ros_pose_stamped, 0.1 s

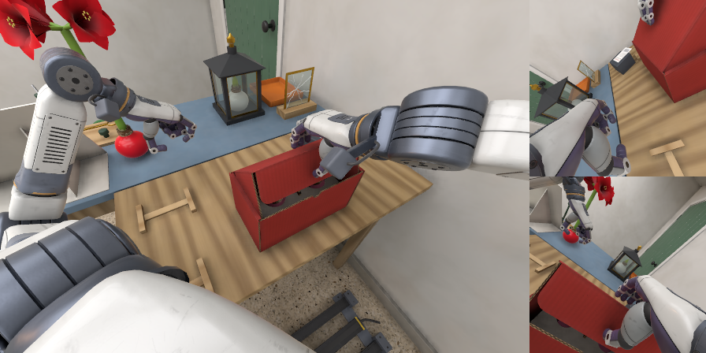R 427 130 1007, 16 26 -95, 47 83 30, 60, tips 15 10 124, 21 85 125, 4 85 126, -13 86 122, -27 87 109. L 344 440 959, 1 0 -100, -94 34 -1, 25, tips 16 -19 107, 17 -75 107, 6 -43 74, -10 -40 66, -21 -39 59. Base. Head 32 47. Camera 117 41 1286, 58 35 -74, 52 -85 0
right_pose: {position: {x: 0.4270, y: 0.1298, z: 1.0068}, orientation: {x: 0.253, y: 0.955, z: 0.148, w: 0.043}}
right_gripper: {position: 0.0603}
right_thumb: {thumb_x: 0.0147, thumb_y: 0.0097, thumb_z: 0.1242}
right_index: {index_x: 0.0212, index_y: 0.0848, index_z: 0.1254}
right_middle: {middle_x: 0.0043, middle_y: 0.0852, middle_z: 0.1255}
right_ring: {ring_x: -0.0126, ring_y: 0.0856, ring_z: 0.1220}
right_little: {little_x: -0.0275, little_y: 0.0873, little_z: 0.1090}
left_pose: {position: {x: 0.3437, y: 0.4404, z: 0.9591}, orientation: {x: -0.575, y: 0.818, z: -0.002, w: 0.003}}
left_gripper: {position: 0.0246}
left_thumb: {thumb_x: 0.0162, thumb_y: -0.0195, thumb_z: 0.1066}
left_index: {index_x: 0.0168, index_y: -0.0747, index_z: 0.1073}
left_middle: {middle_x: 0.0063, middle_y: -0.0434, middle_z: 0.0737}
left_ring: {ring_x: -0.0096, ring_y: -0.0404, ring_z: 0.0659}
left_little: {little_x: -0.0215, little_y: -0.0393, little_z: 0.0592}
base: {forward: 0.0000, left: 0.0000, turn_left: 0.000}
head: {pan: 0.550, tilt: 0.828}

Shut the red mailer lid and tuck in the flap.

right_pose: {position: {x: 0.4275, y: 0.1280, z: 0.9867}, orientation: {x: 0.252, y: 0.952, z: 0.166, w: 0.048}}
right_gripper: {position: 0.0569}
right_thumb: {thumb_x: 0.0166, thumb_y: 0.0131, thumb_z: 0.1243}
right_index: {index_x: 0.0212, index_y: 0.0847, index_z: 0.1254}
right_middle: {middle_x: 0.0043, middle_y: 0.0844, middle_z: 0.1254}
right_little: {little_x: -0.0275, little_y: 0.0879, little_z: 0.1089}
left_pose: {position: {x: 0.3441, y: 0.4409, z: 0.9586}, orientation: {x: -0.575, y: 0.818, z: -0.002, w: 0.003}}
left_thumb: {thumb_x: 0.0164, thumb_y: -0.0191, thumb_z: 0.1063}
left_middle: {middle_x: 0.0063, middle_y: -0.0434, middle_z: 0.0738}
left_ring: {ring_x: -0.0096, ring_y: -0.0404, ring_z: 0.0654}
left_little: {little_x: -0.0209, little_y: -0.0386, little_z: 0.0588}
base: {forward: -0.0001, left: 0.0001, turn_left: 0.000}
head: {pan: 0.548, tilt: 0.827}
